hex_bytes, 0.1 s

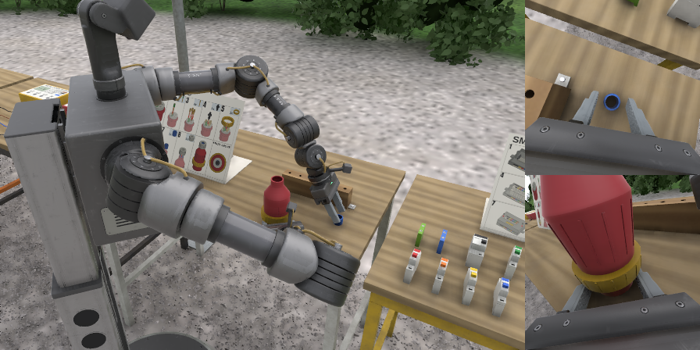R 44 808 1015, -16 37 91, 99 0 17, 69. L 233 788 1039, 45 87 -20, -40 0 -92, 50. Base. Camera 1684, 0 53 85, 100 0 0

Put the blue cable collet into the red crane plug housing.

8008008008008008006FB7FD800806800800800C1D800800800
